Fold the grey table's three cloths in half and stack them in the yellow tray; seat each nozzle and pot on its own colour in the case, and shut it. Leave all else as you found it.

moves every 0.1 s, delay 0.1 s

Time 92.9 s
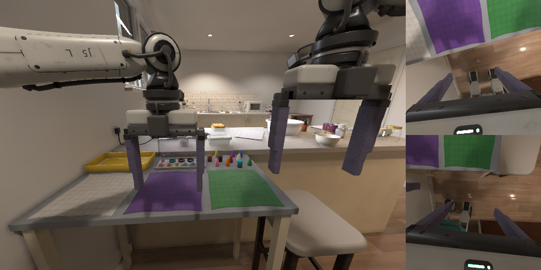C515 R549534305500600500600500496128e593487248 L479551317500600500600500496128e418497276 E502515

hold
R500498500 L500498500
R500493500e500493500 L500493500e500493500
R500485500e500484500 L500485500e500484500
R500479500e500479500 L500479500e500479500
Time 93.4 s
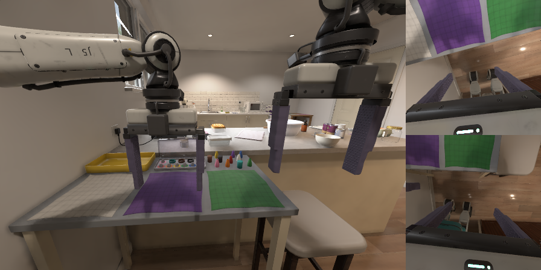C515 R549533305500600500600500496128e593487248 L479550317500600500600500496128e418497276 E502515

R500475500e499478500 L500475500e501478500
R500475500e499478500 L500475500e501478500
R500477500e499479500 L500476500e501478500
R500479500e500480500 L500479500e500479500
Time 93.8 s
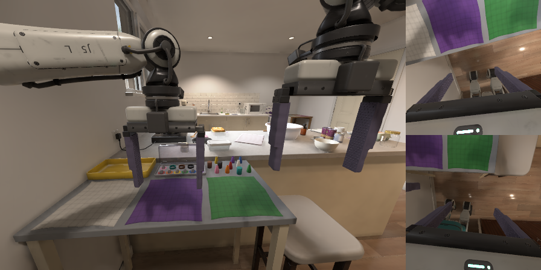C515 R549532305500600500600500496128e593487248 L479549317500600500600500496128e418497276 E502515

R500480500e500480500 L500481500e500480500
R500481500e500480500 L500482500e500480500
R500480500e500480500 L500480500e500480500
R500481500e501480500 L500480500e500480500
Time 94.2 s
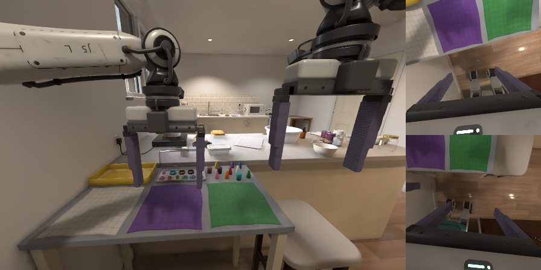C515 R549532305500600500600500496128e592487248 L479549317500600500600500496128e418496276 E502515

R500481500e501480500 L500480500e500480500
R500482500e501480500 L500482500e499480501
R500485500e502480500 L500486500e498481501
R500493500e502488500 L500493500e498489501
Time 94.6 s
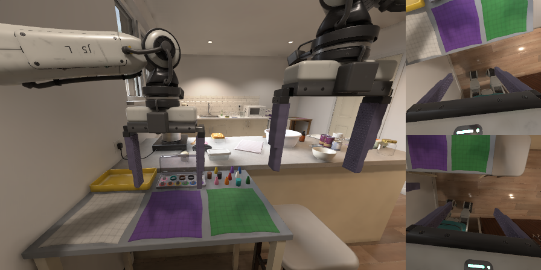C515 R549533305500600500600500496128e593487248 L479550317500600500600500496128e418497276 E502515

hold
hold
hold
hold
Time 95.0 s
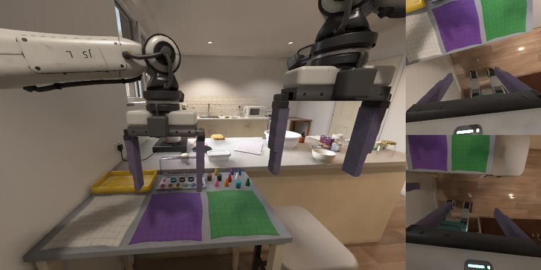C515 R549534305500600500600500496128e593488248 L479551317500600500600500496128e418497276 E502515

R500499500
B504500500
B514500500
B527500500
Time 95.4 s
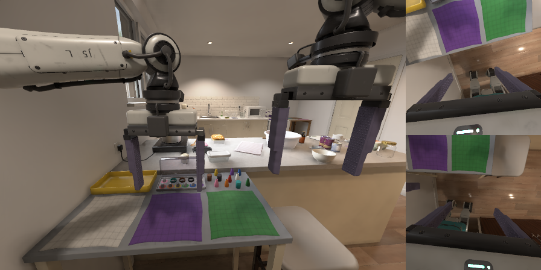C515 R549534305500600500600500496128e593488249 L479550317500600500600500496128e418497277 E502515

B539500500
B549500500
B557500500
B562500500
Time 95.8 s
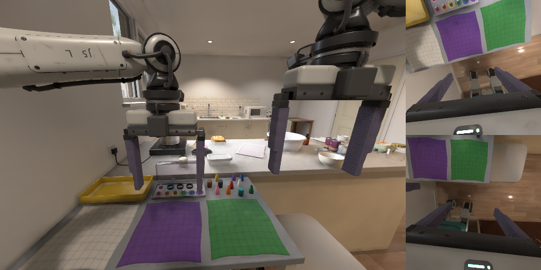C515 R549534305500600500600500496128e593488248 L479551317500600500600500496128e418497276 E502515

B563500500
B562500501
B559500501
B554500500
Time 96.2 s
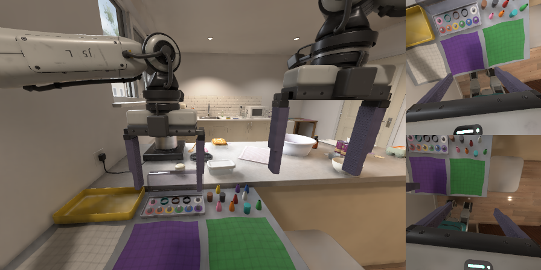C515 R549534305500600500600500496128e593488248 L479551317500600500600500496128e418497276 E502515

B545500500
B535500500
B523500500
B510500500
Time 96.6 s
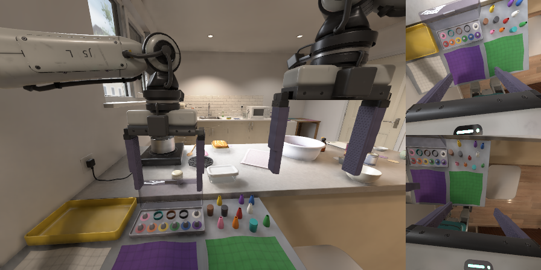C515 R549534305500600500600500496128e593488248 L479551317500600500600500496128e418497276 E502515

hold
hold
B501500500 E501505
E506526
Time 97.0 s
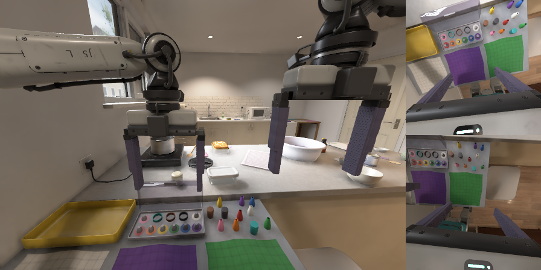C515 R549534305500600500600500496128e593488248 L479550317500600500600500496128e418497276 E502515

E513558
E521588
E524604
E523601
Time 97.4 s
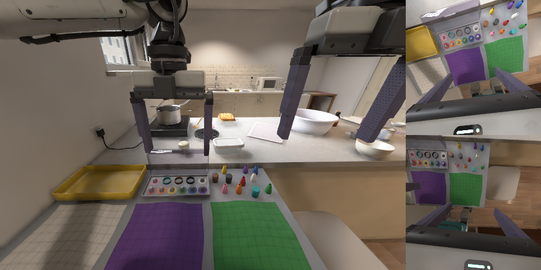C533 R555526302500600500599500489128e595480242 L486543318500600500599500489128e421489282 E506533

E518577
hold
hold
hold
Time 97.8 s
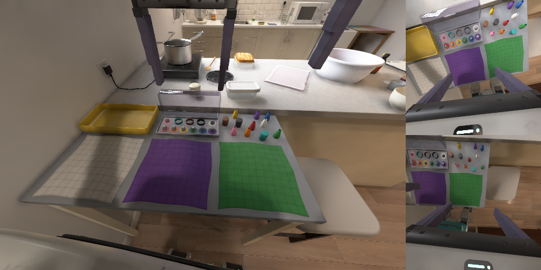C548 R559520301500600500599500483128e595474239 L491537321500600500599500483128e425483289 E510548

hold
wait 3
R500502500500501500500 L501501500500499500500
R501504500500502500496e504504503 L502503499500497500496
R501507500499504500500 L503506498500495500500
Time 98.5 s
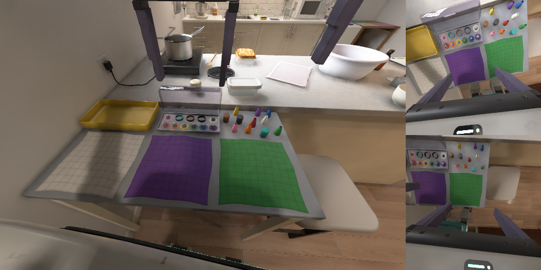C548 R559521301500600500598500482128e596474239 L492537321500600500599500484128e425483289 E510548

R501510500499506501492 L504507498500493500492
R502513500500509501500e509506501 L505509497500490500500
R503516500500511501486e512509503 L507512496500488500494
R504519500499512501500 L509514495500487500500
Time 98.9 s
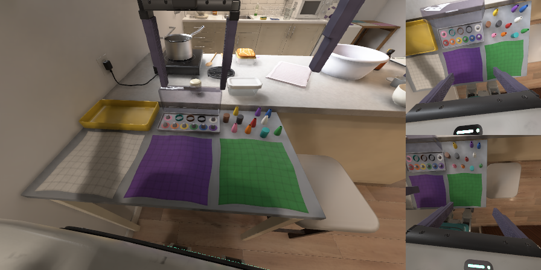C548 R560525301499600499596501471114e600477240 L494541320500600500600500497114e426483289 E510548

R503520500499513501495 L509515495500485500495
R503520500499514501500e510509501 L508516495500484500500
R503521500499514501494e513512503 L509516495500485500494
R503521500499513502500 L510515496500485500500
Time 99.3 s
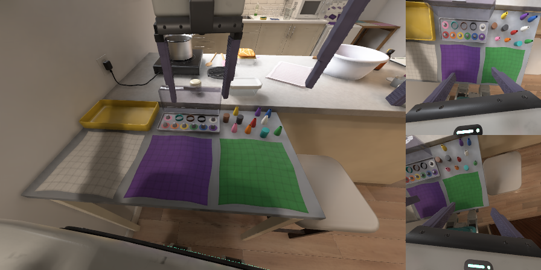C548 R561534301497600498588501452103e604481241 L497547318500600500598500519103e429483289 E510548

R504521500499513502495 L509515496500484500495
R503521500499514501500e510510501 L509515495500484499500
R503521500499514501494e511512503 L509516495500485499494
R503521501499513501500e510510501 L509516495500485500500
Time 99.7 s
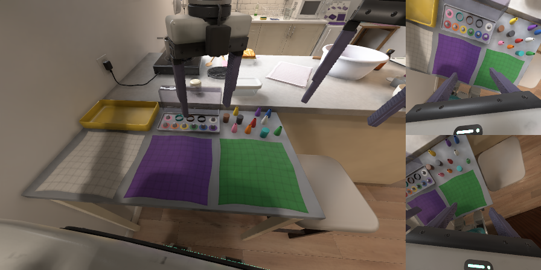C548 R563544301495600498576502435092e609485241 L502554316500600500591500542092e432482290 E510548

R504521500499513501495e508508499 L509515495500485500495
R504520500499514501500e509511500 L509515495500485500500e511497497
R503520501500514501494e511514502 L509515495500485500494e511497497
R503521501500513501500 L509516495500485500500e511498499
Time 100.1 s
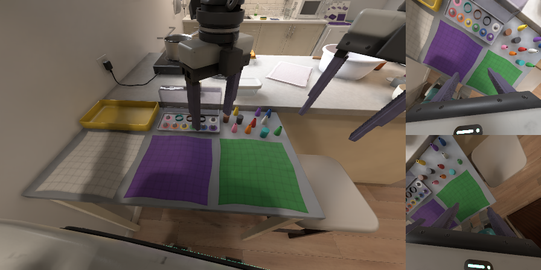C548 R564553301493600497561502421081e613490242 L505561314499600500579500562081e437481289 E510548

R503521500499513501495 L509516495500484499495e510499499
R503521500499514501500 L509515495500484499500
R503521500499514501494e508511500 L509514496500485500494
R503521500499514501500e511516502 L509515496500485500500
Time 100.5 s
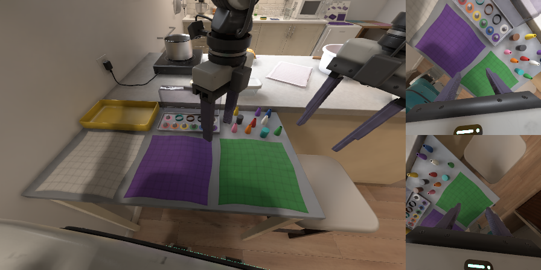C548 R566562301491600498543502410070e616494242 L509568312500600500562500579070e442481288 E510548

R504520501499513501494e511517502 L510516495500485500494
R504520501500513501500 L509516495500485500500
R503521501500514501495 L509516495500485500495
R503521500499514502500e507512499 L509515495500484499500
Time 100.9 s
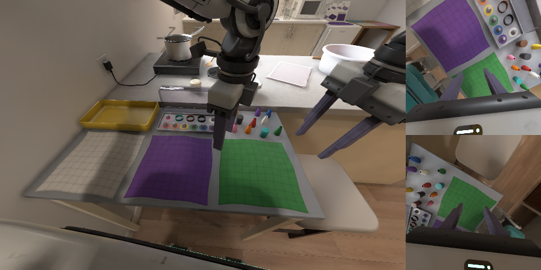C548 R567571302489599499524502403059e619500242 L513575310500600500542500591059e448481288 E510548

R503521500499513502495e508516500 L509516495500484499495
R503521500499512501500e507514501 L509516496500486500500
R503521500499512501497 L508517496500487500497
R502523501500510501500e505512501 L507518496500489500500
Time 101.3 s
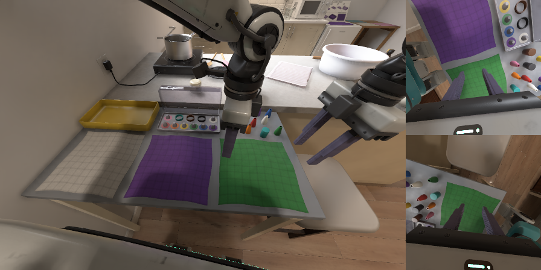C548 R568581302487599500504500400051e622506242 L517582308500600500521500598051e454482287 E510548

R502524500500508500500e506516502 L505520497500491500500
R502525500500505500500 L503522499500494500500
R501525501500503500500 L502524499500496500500
R500524500 L501524499
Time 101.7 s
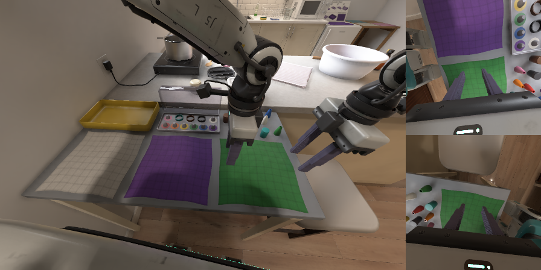C548 R569591302486599501494500400051e624511244 L519591307500600500508501600051e459485289 E510548

R500523500500501500500 L500523499
R500519500 L500519500e502511508
R500515500 L500515500e499510508
R500509500e503510501 L500510500
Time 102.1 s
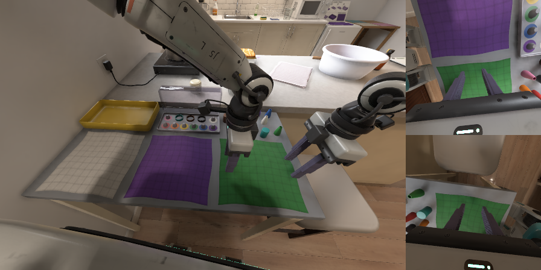C548 R569600302486599501492500400051e624514245 L519600307499600500507501600051e461489292 E510548

R500506500e503511501 L500506500
hold
hold
hold
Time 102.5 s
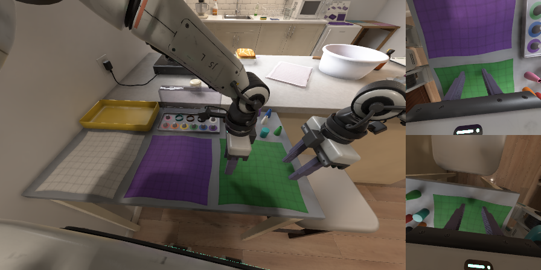C548 R569603302486599501492500400051e625517245 L519603306500600500507500600051e461490292 E510548

hold
R500501500
R500503501 L500503501
R500506501 L500505502500500499500
R500508502 L500506503
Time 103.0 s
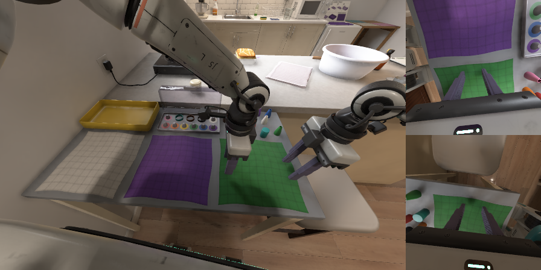C548 R569603302486599501492500400051e625518246 L520603307500600500507500600051e461491293 E510548

R500508502500500501500 L500504502
R500506501
R500504500
R500504500500500500497 L501502501
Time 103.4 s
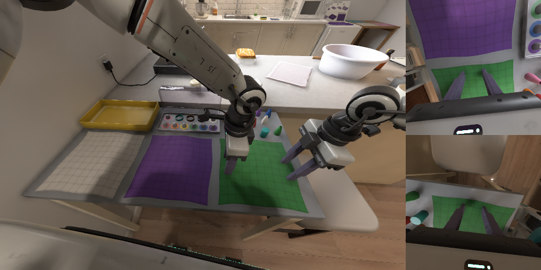C548 R569606303486599501492500400051e625519247 L520605308500600500507500600051e461492293 E510548

R500504500500500500509 L501503501
L500503501
R500503500 L500503500
L500503500
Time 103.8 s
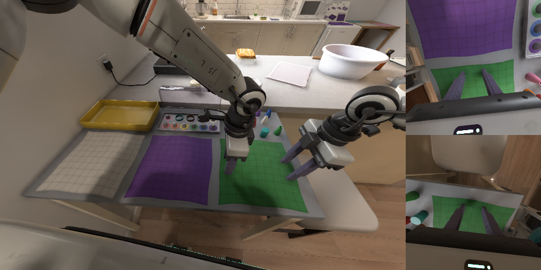C548 R569606303486599501492500400051e625518247 L520606308501600500507500600051e462492294 E510548

hold
R500503500500500500490 L500501500500500500497
hold
L500502501
R500503500500500500505 L500502501500500500509
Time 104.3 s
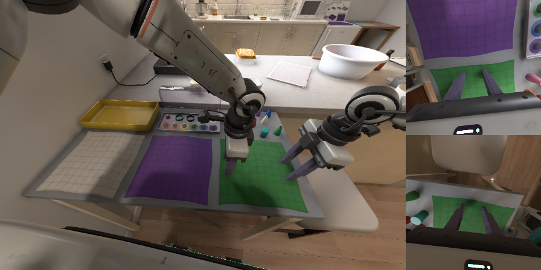C548 R569606303486599501492500400041e625518247 L520606308501600500507500600050e462492294 E510548

R500503500500500500509 L500502500
hold
hold
hold
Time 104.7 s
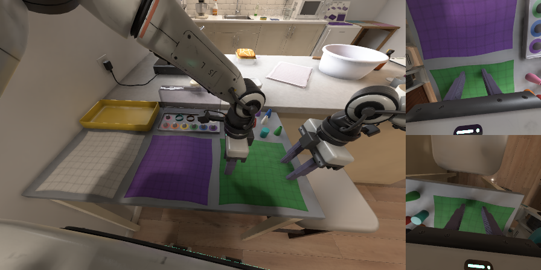C548 R569606303486599501492500400052e625518247 L520606308501600500507500600050e462492293 E510548

hold
hold
hold
R500503499500500500493 L500502500500500500494
hold
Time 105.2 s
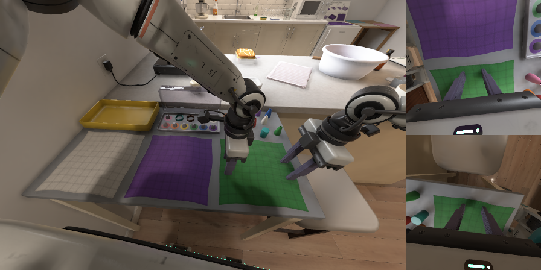C548 R569606303486599501492500400044e625518247 L520606308501600500507500600050e462492293 E510548

R500504500
L500503500
hold
hold
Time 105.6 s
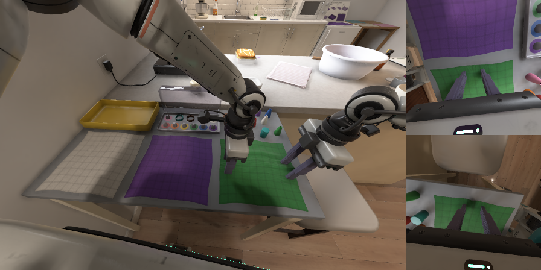C548 R569606303486599501492500400044e625518247 L520606308501600500507500600044e462492294 E510548

R500503500500500501494 L500502500500500500493
hold
R500504500
hold
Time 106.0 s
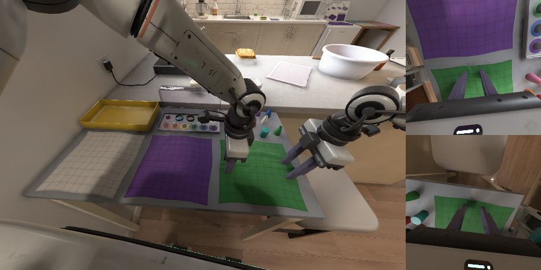C548 R569606303486599501492500400038e625519247 L520606308501600500507499600038e462492293 E510548

hold
hold
R500503500500500500493 L500503501499500500494
hold
R500504500 L500502500500500500500
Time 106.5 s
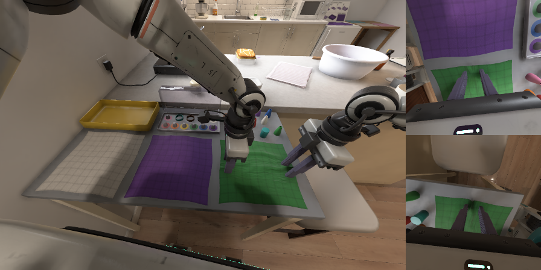C548 R569606303486599501492500400032e625519247 L520606308501600500507500600037e462492294 E510548

hold
L500502500500500500497
L500503500
R501504500500500500493 L500503500499500500496
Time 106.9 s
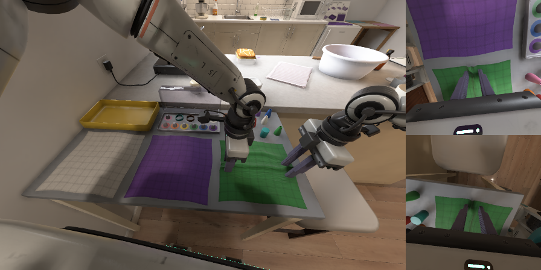C548 R569606303486599501492500400032e625519247 L520606308501600501507499600029e462492294 E510548

hold
hold
R500504500500500500504 L499503500500500500497
hold
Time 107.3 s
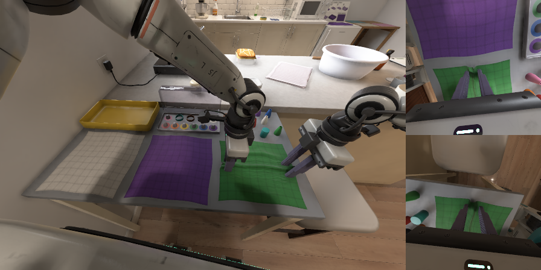C548 R569606303486599501492500400026e625518247 L520606308501600500507500600023e462492294 E510548

R501503500500500500497
R501504500500500500493 L499503500500500501495
hold
hold
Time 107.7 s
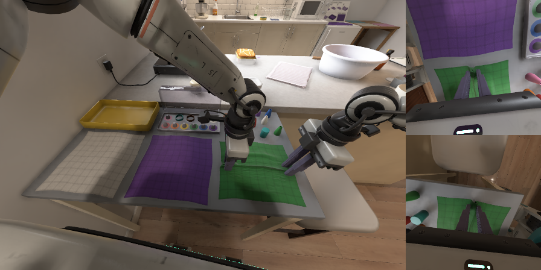C548 R569606303486599501492500400019e625519247 L520606308500600501507499600019e463492293 E510548

L499503500499500500500
R501504500500500500493 L499503500499500500494
hold
hold
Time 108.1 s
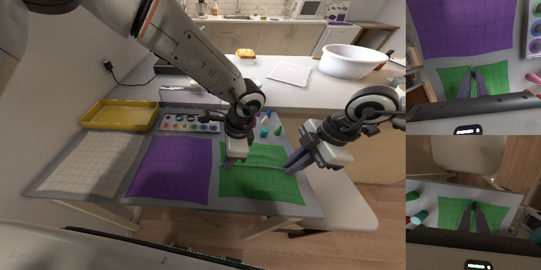C548 R569606303486599501492500400013e625519247 L520606308501600500507500600014e462492294 E510548

L499504500500500501497
R501504500500500500495 L499504500500500500495
hold
L499503500499500501497
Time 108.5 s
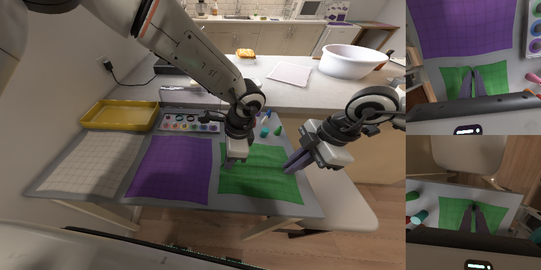C548 R569606303486599501492500400010e625519247 L520606308501600501507499600008e462492294 E510548

hold
R501504501500500500495
R501504501500500500495 L499504500
hold
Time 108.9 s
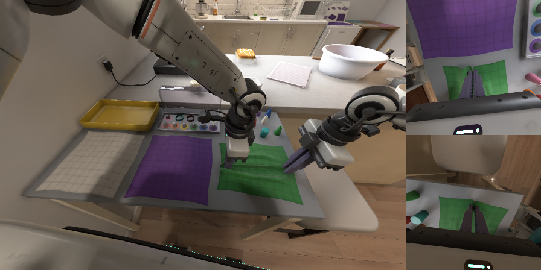C548 R569606303486599501492500400008e625519247 L520606308500600500507500600004e462492294 E510548

L499503500
hold
hold
hold
L499504500
R501503500
L499503500
R501504500
hold
hold
hold
hold
L499504500
hold
L499503500
hold
hold
hold
hold
hold
hold
L499504500
hold
L499503500
hold
hold
hold
hold
hold
hold
L499504500
hold
L499503500
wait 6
L499504500
hold
L499503500
hold
hold
hold
hold
hold
L499504500
hold
L499503500
hold
hold
hold
L499502500
R501502500 L499500500e495503504
R501499500 L499497500e492503505
R501495500 L499493500e492501504
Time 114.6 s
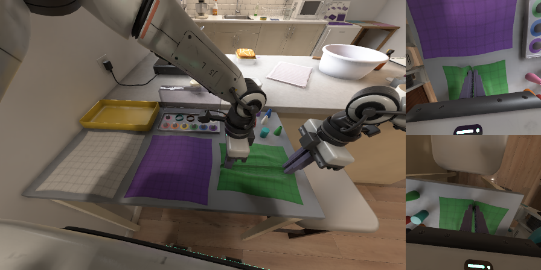C548 R569606303486599501492500400007e625518246 L520606308500600500507500600004e461493295 E510548

R500489500 L499489500e493497501
R500485500 L499485500e494494498
R501481500 L499481500500501500500e494491496
R501478500 L500478500
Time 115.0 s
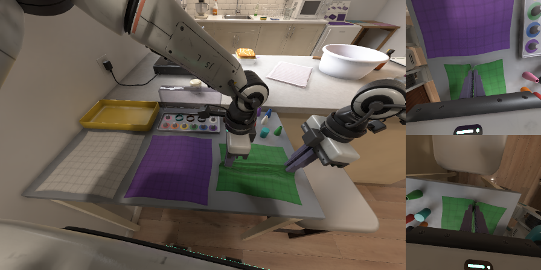C548 R569601303486599501492500400007e625516245 L520600308500600500507500600004e458491294 E510548

R500476500499499500500 L500476500
R500475500 L499475500
R500473501 L499473500
R501472500 L500472500
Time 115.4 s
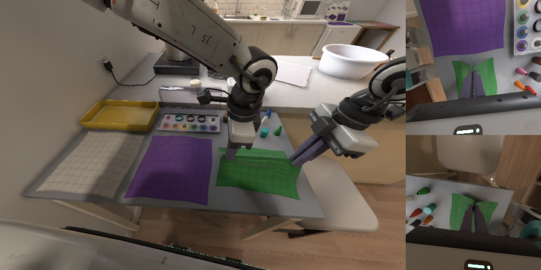C548 R569590303486599501493500400007e625513244 L520590307501600500508500600004e454487292 E510548

R500472500 L500472500
R500472500 L500472500
R500472500e496488497 L500472500
R500472500 L500472501e497491491
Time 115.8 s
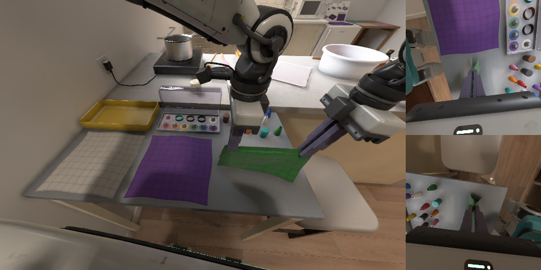C548 R569577303486599501493500400007e624509242 L520577308500600500508500600004e451483289 E510548

R500474500 L499474500
R501477500 L499477500
R501481501 L500481500
R500485501 L500485501
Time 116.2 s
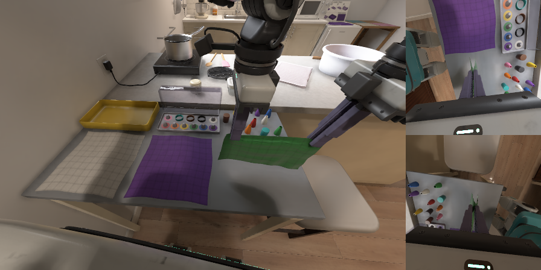C548 R569566303486599501493500400007e622506242 L520566308501600500508500600004e449480286 E510548

R500490500 L500490500
R500494500 L500494500
R501497500 L500497500
hold
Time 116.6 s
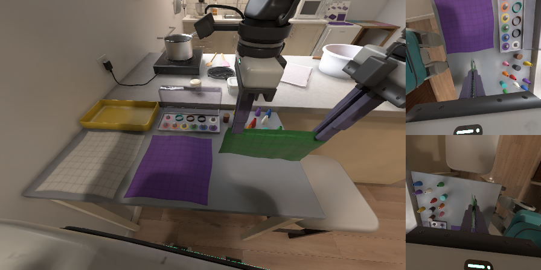C548 R569562303486599501493500400007e622505242 L520562308500600500508500600004e449479286 E510548

hold
hold
hold
hold
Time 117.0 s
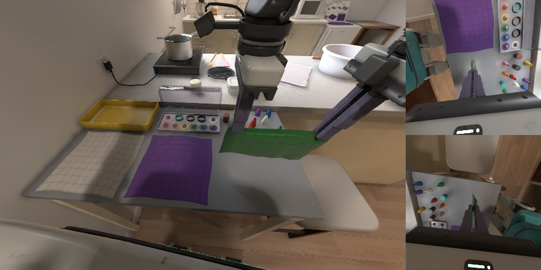C548 R569562303486599500493499400007e622505242 L520562308500600500508500600004e449479286 E510548

hold
hold
hold
hold
